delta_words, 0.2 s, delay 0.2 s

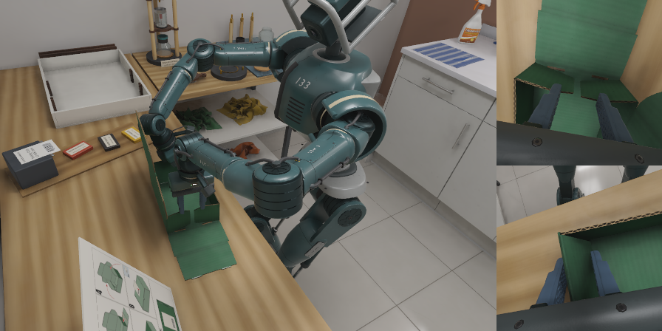R -151 753 886, 42 89 17, 40 -1 -92, 32. L -106 711 670, -2 100 1, -92 -2 -39, 48. Base. Camera 1614, 5 64 77, 100 -7 0

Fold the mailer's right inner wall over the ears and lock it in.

R left 3 down 1 away 3 tipaway 0 close 24 L right 2 down 12 near 2 tipright 1 open 1 B500500500
